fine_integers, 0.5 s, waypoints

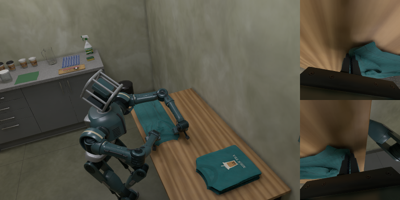R 285 145 819, -35 46 -82, -80 -60 0, 5. L 458 288 819, -35 45 -82, -79 -61 1, 5. Base. Camera 825 -1049 2095, -33 76 -56, 94 33 -10
28514,14493,81867,-24707,12399,7828,453,45833,28849,81880,-24884,12263,7814,454,0,0,0

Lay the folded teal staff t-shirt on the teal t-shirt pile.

28638,14476,82298,-25237,12650,7021,0,45985,28523,82604,-25280,12436,7009,0,-1,-5,-2
